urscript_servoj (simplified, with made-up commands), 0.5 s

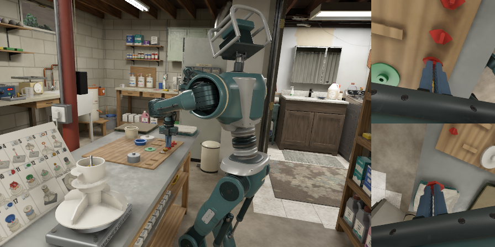R joints 93 48 -79 78 -91 103 -114, 536 -319 282, 1 -1 -100, 59 81 0, 5. L joints 73 -5 -96 58 -102 78 -5, 483 -73 35, -1 0 -100, -94 -34 0, 5. Torso joints 430. Base. Camera -439 1014 507, 58 -79 -22, -80 -60 5
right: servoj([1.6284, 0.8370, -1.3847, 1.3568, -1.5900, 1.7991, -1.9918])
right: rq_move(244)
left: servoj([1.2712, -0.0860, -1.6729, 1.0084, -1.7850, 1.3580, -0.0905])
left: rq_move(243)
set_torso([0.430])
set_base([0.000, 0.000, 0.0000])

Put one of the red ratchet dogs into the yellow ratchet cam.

right: servoj([1.6356, 0.7829, -1.3959, 1.3588, -1.5810, 1.7934, -1.9343])
right: rq_move(254)
left: servoj([1.3109, -0.0610, -1.6546, 1.0659, -1.7673, 1.3919, -0.0772])
left: rq_move(255)
set_base([0.000, 0.000, 0.0002])
